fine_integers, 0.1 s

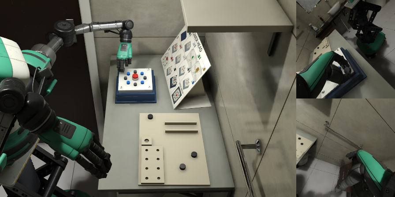R 439 -271 547, 0 0 -100, 100 0 0, 96, tips 15 -12 123, 21 106 124, 4 106 125, -13 107 122, -28 104 102. L 281 627 94, -1 0 -100, -8 100 0, 17, tips 16 -30 124, 23 -62 126, 6 -62 125, -10 -42 56, -22 -41 51. Base. Camera 665 -671 1154, -13 71 -69, 98 19 1
43902,-27066,54689,-22180,-22239,7,9600,1494,-1207,12305,2111,10567,12423,395,10634,12532,-1255,10670,12162,-2815,10436,10222,28082,62749,9423,1226,-31334,36,1689,1573,-3040,12448,2332,-6213,12559,598,-6246,12480,-965,-4208,5627,-2182,-4137,5102,0,0,0

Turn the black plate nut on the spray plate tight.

43872,-27162,54677,-22170,-22231,7,9600,1492,-1200,12307,2112,10562,12425,393,10631,12533,-1256,10666,12164,-2816,10434,10224,28080,62637,9479,-6255,-30621,45,172,1617,-4487,12018,2252,-5460,12357,597,-5646,12275,-974,-4225,5611,-2150,-4139,5094,-1,1,-1
